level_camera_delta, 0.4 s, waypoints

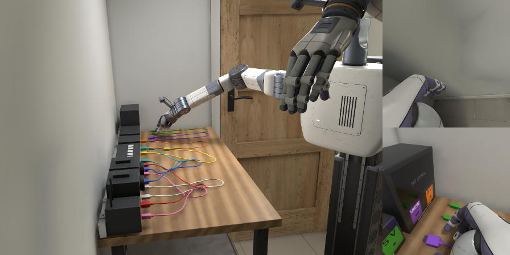R -195 507 1628, -56 82 -11, -19 0 98, 26, tips 15 18 124, 15 75 125, 7 43 74, -10 40 66, -22 39 59. L 199 118 546, 0 100 0, 77 0 64, 96, tips 15 12 123, 21 -106 124, 4 -106 125, -13 -107 122, -28 -104 102. Base. Camera 551, -1 29 96, 100 2 0

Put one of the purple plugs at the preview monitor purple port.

R492511502500496500496t500505500i500496500m500500499r500500499l500500500 L500500500 B500500500
